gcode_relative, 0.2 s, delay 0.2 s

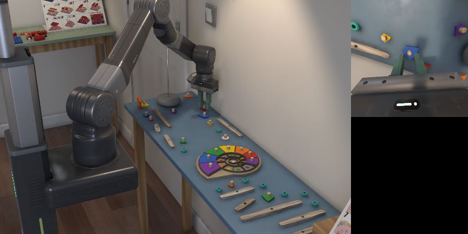R 615 300 55, 0 0 -100, -48 88 0, 26. Base. Camera -278 -1510 981, 35 83 -44, 92 -39 -2

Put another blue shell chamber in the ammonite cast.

G91 G1 X0.7 Y0.6 Z-12.7
